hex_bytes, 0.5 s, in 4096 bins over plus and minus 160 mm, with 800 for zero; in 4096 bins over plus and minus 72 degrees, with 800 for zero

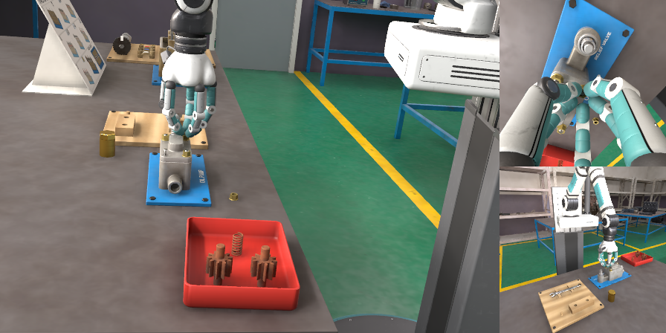R -94 342 1104, 0 100 0, 93 0 -36, 16, tips 0 -16 146, 15 -5 146, 9 13 147, -9 13 146, -14 -5 146. Camera 441, 3 35 94, 100 -9 0

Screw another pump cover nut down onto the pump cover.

7FE7F984B801800A7EFFF8008287FE79F8248077FB80880A8417A37FD8688297FA
